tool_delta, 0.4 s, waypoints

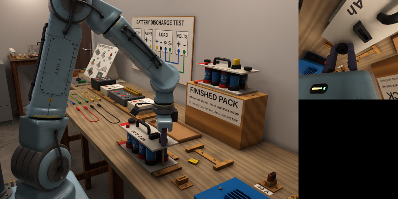R 46 363 763, 0 100 0, -1 0 100, 26. Camera 467, 0 29 96, 100 0 0

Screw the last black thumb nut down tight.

R489495500500500605494
